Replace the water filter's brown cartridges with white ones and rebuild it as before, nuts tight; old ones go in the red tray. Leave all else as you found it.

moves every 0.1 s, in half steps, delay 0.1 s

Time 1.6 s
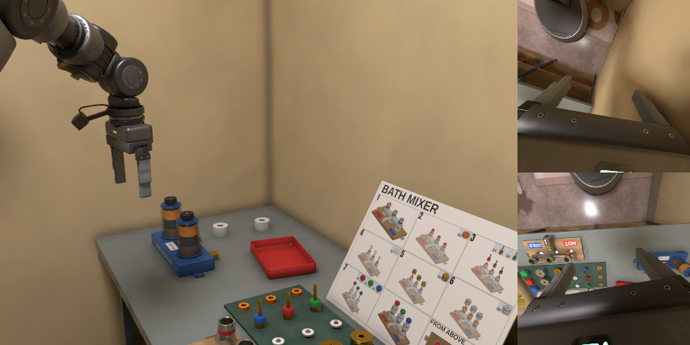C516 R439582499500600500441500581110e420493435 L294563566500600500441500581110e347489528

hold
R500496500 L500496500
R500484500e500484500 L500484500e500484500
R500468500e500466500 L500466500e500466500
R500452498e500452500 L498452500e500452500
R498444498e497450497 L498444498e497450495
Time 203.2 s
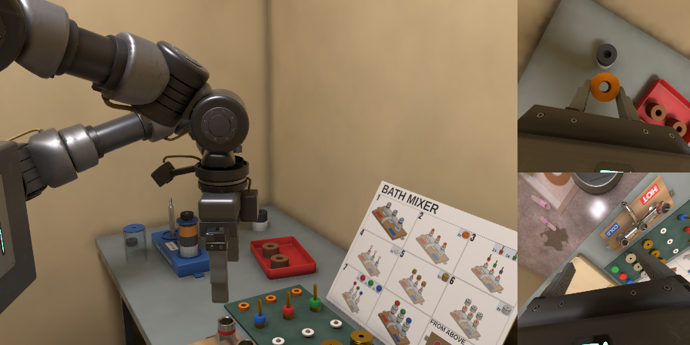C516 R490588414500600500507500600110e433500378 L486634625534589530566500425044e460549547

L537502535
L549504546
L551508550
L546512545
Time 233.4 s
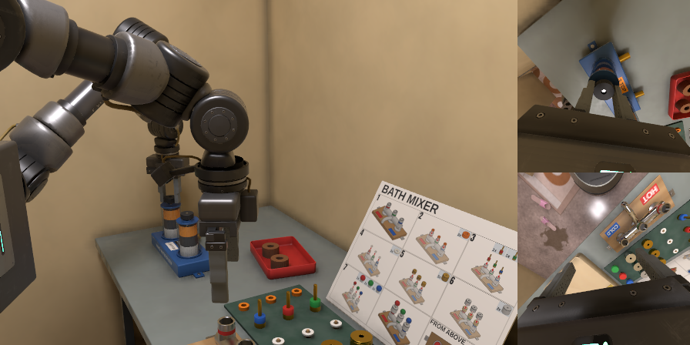C516 R490588414500600500507500600110e433500378 L438624605500600500594500465032e437516552

L502502500500620500500
L502502500500620502500
L502502500500622502500e524524493
L502502500500622500500
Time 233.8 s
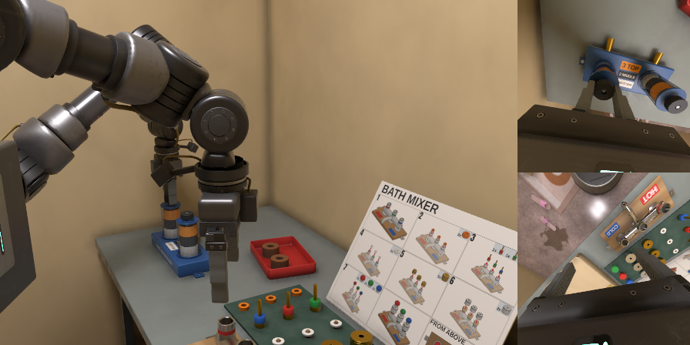C516 R490588414500600500507500600110e434500378 L438625605500600500537500407032e443521550

L502502500498622500500
L502502500498622500500
L502502500500622500500
L502502498500620500500e521524496
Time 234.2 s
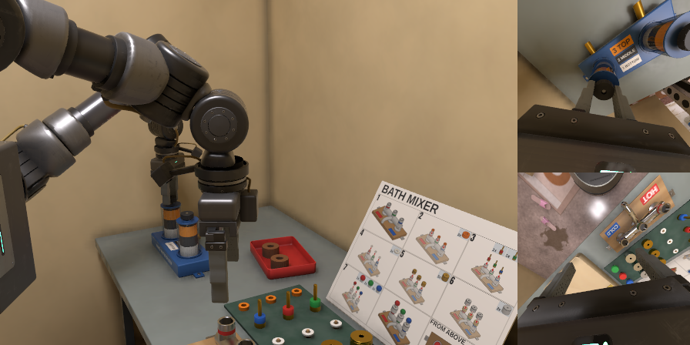C516 R490588414500600500507500600110e433500378 L438625605500600500456500410032e447526549

L502502498500620500500
L500502498498622500500
L500502498500622502500
L500502498500622502500e517528498
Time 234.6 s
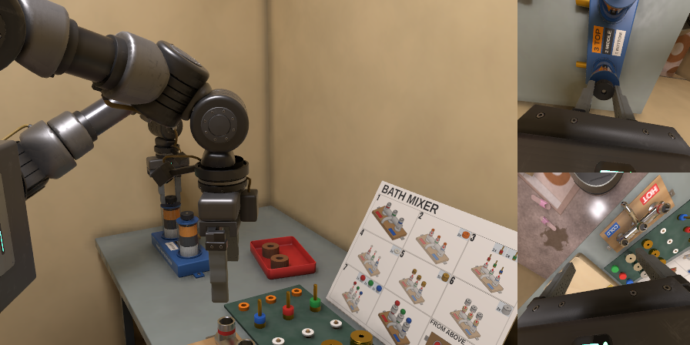C516 R490588414500600500507500600110e434500378 L438625605500600500404500473032e451531549

L500502498500620502500
L500502498498590500500
L500502498500546500500
hold
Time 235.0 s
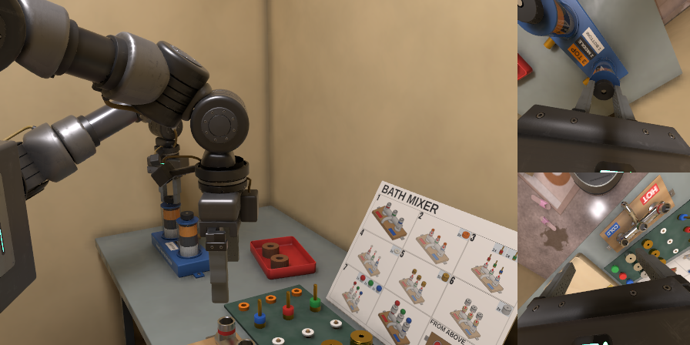C516 R490588414500600500507500600110e433500378 L438625605500600500412500548032e454536549

hold
L500500498500492502510
L500500498500454500500
L500502498500410500500
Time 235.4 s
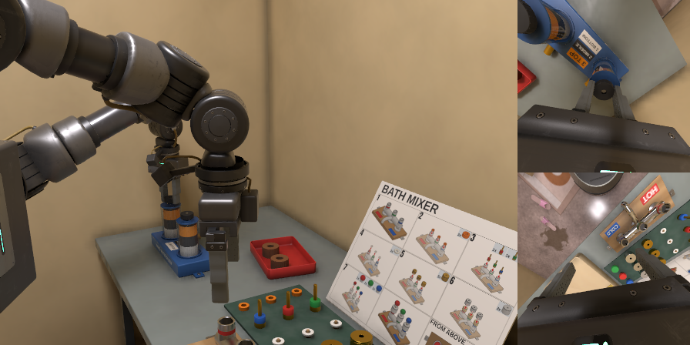C516 R490588414500600500507500600110e433500378 L438625605500600500414500552032e455536548

L500500500500386500500e483472502
L498500500500380500500
L498498500500380500500
L498500500500380500500
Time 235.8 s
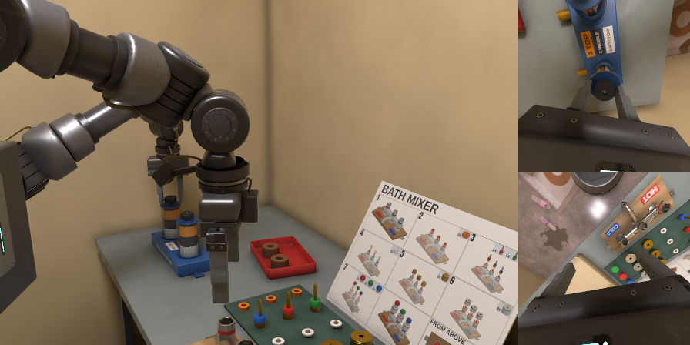C516 R490588414500600500507500600110e433500378 L438625605500600500401500485042e452532549

L500500500502380500500e479470502
L500500500502380500500
L500498500502380500500
L500498500500380500500
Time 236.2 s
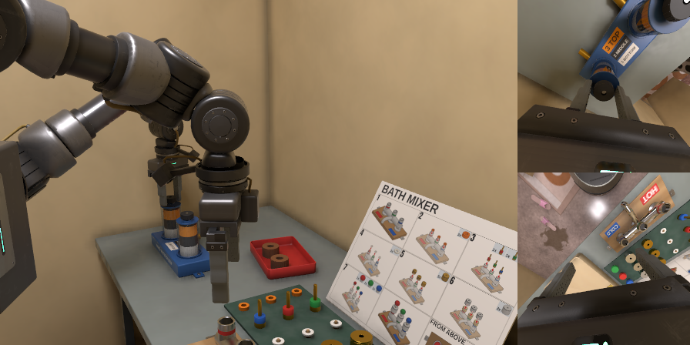C516 R490588414500600500507500600110e433500378 L438625605499600500445500416042e448526549

L500498500500380498500
L500500500502382498500e474472507
L500500500502382500500
L500498498500380500500
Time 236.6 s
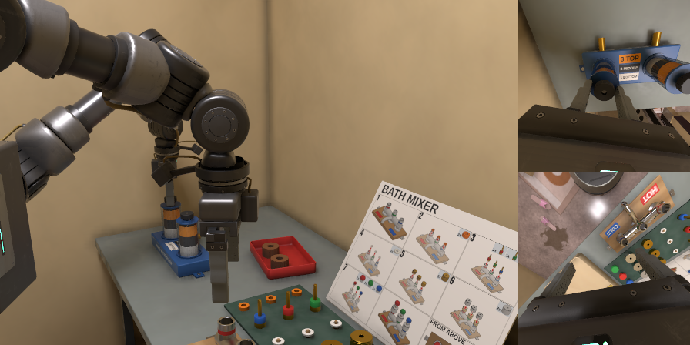C516 R490588414500600500507500600110e433500378 L438625605500600500525500403042e443521550

L500498498500380500500
L500500500500380500500e470478508
L500500500500382500500
L498500500500380500500
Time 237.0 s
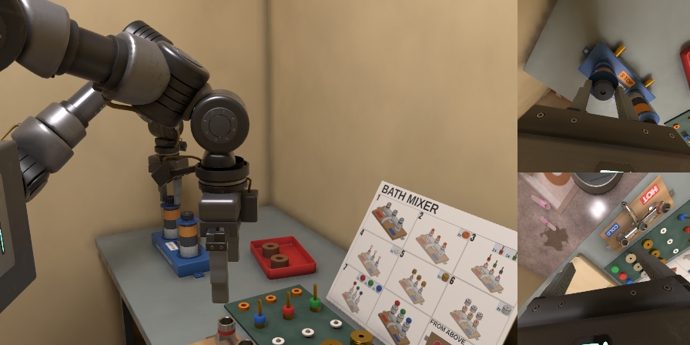C516 R490588414500600500507500600110e434500378 L438625605500600500589500454042e438517552

L498498500502380500500
L500500500502382500500e469482512
L502500500500380500500
L500500498500394500485
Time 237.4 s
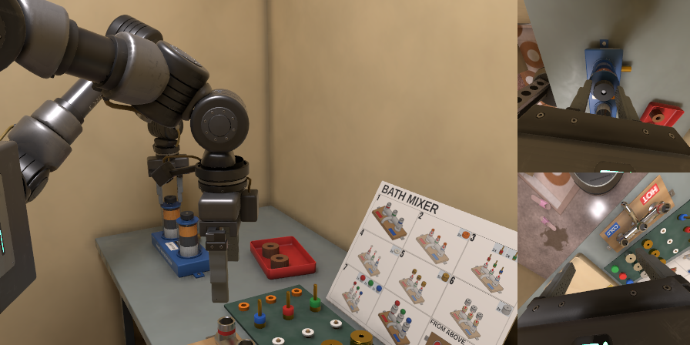C516 R490588414500600500507500600110e433500378 L438625605500600500594500534042e432513554

L498500500500472500500
L500498500500560500500
L500498500500610500500
L500498498500620500500e529514488
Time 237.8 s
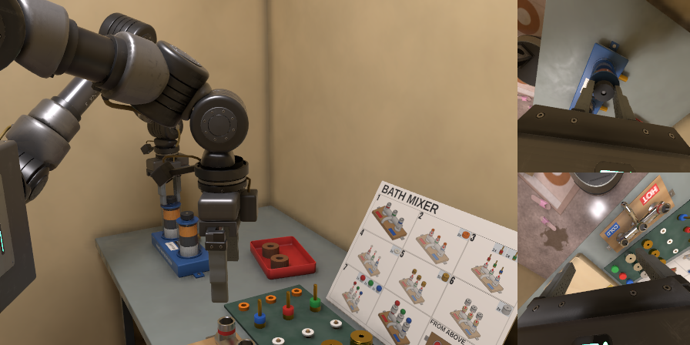C516 R490588415500600500507500600110e434500378 L438625605500600500583500556033e430512555

L500498498500620500500
L500498498500622500500
L500498498500620502500
L500498498500620502500e526518491
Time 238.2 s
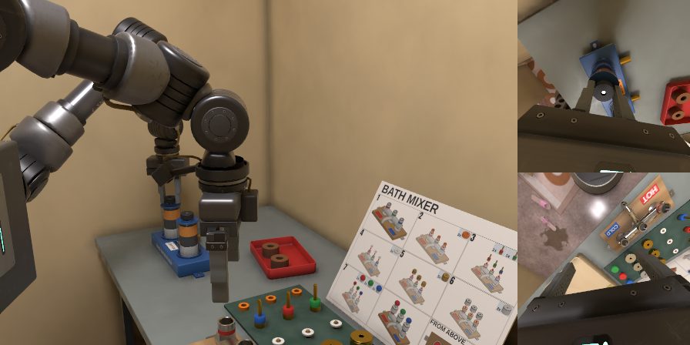C516 R490588415500600500507500600110e433500378 L438625605500600500597500476032e436516553

L500498498500620500500
L498500498500620500500
L498500500500620500500
L498500500500620500500
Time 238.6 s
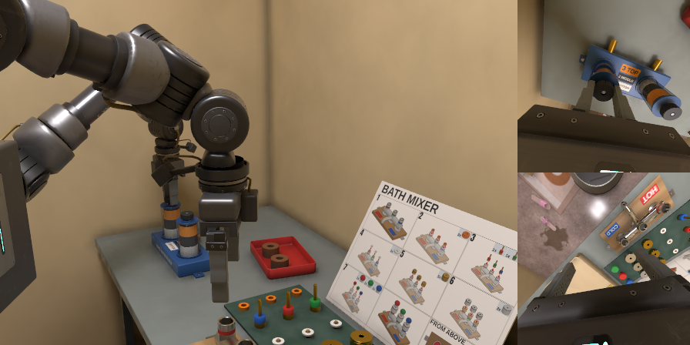C516 R490588415500600500507500600110e434500378 L438625605500600500547500412032e442520551

L498500500500620500500e522522494
L500500500500620502500
L500500500500620502500
L500500500500620500500
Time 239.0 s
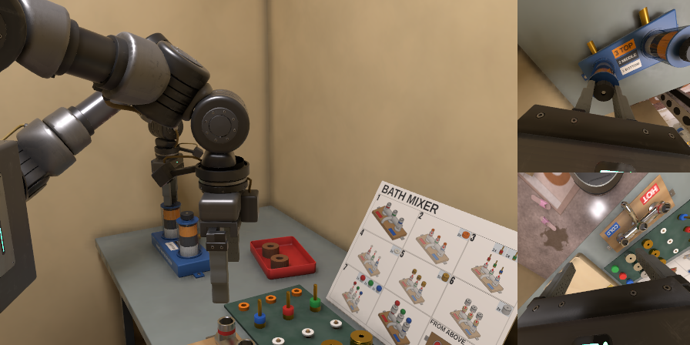C516 R490588414500600500507500600110e434500378 L438625605500600500466500406032e447525550

L500500500500620500500e517524498
L500500500500620500500
L500500502500620500500
L500500502500620502500
